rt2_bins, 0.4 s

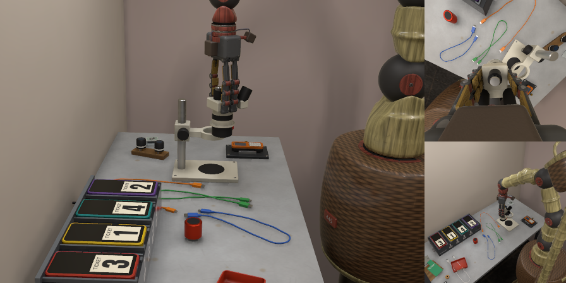R 457 -184 255, -1 1 -100, 24 -97 -1, 57. Camera 910 1081 651, -30 -89 -35, -95 31 3

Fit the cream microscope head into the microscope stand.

0 123 73 134 128 128 41 164
